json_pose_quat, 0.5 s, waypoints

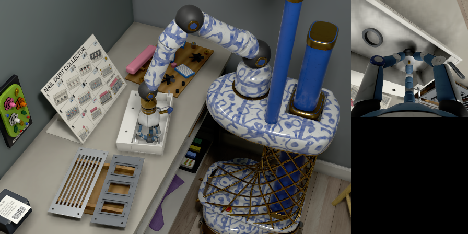R 401 269 35, 2 0 -100, -26 97 0, 22, tips 0 -19 146, 16 9 146, -17 9 146. Base. Camera -214 1438 1462, 28 -65 -71, -92 -38 -1
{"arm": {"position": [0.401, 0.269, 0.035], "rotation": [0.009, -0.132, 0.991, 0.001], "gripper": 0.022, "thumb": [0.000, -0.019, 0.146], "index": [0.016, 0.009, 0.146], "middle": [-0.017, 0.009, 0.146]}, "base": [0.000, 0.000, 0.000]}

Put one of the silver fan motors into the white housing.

{"arm": {"position": [0.401, 0.269, 0.034], "rotation": [0.010, -0.124, 0.992, 0.000], "gripper": 0.027, "thumb": [0.000, -0.023, 0.146], "index": [0.018, 0.011, 0.146], "middle": [-0.020, 0.011, 0.146]}}
